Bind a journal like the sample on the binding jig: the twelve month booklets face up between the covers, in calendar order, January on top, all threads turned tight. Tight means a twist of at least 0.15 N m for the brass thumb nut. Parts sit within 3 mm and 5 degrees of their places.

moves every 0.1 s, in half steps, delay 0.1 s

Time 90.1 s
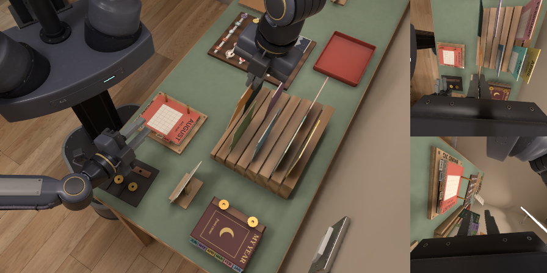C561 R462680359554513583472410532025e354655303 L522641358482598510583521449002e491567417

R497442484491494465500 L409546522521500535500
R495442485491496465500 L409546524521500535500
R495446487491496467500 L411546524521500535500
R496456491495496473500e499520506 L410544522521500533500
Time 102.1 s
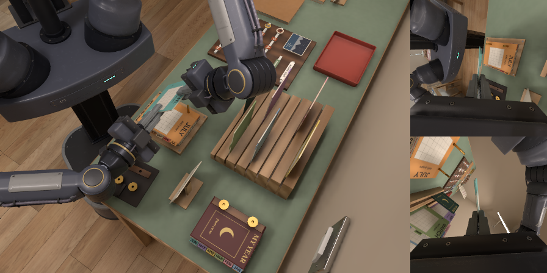C561 R473669364552500586439430537002e365663306 L486660366440571537560571463012e497577407

hold
R494502503 L500494500
R478522512 L517476491
R464542523503500506500 L537456482498500498500
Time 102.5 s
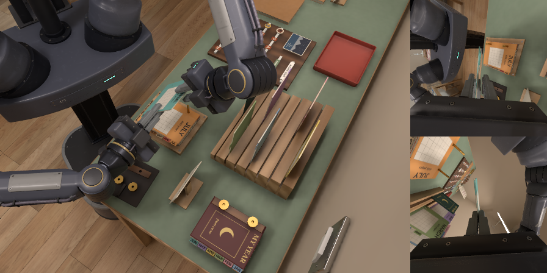C561 R472669364552500586439430537002e365663306 L486659366440571537560571463018e497577407

R469542520507502517500 L558454497494500489500
R482534514512502530500 L573462520488500478500
R494526509513502536500 L578476542482500469500
R496522509514502538500 L576488552479500465500
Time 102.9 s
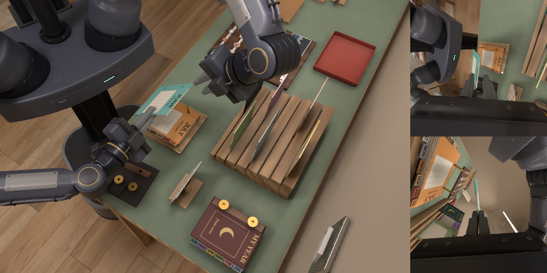C561 R467678367553503585451419533002e360665307 L499651367448579532567561459018e497574411

R495520507516504538500 L572492557479500465500
R493522505516504538500 L574492557479500465500
R493522507516502538500 L574490557479500465500
R495522507516502538500 L574490555479500465500
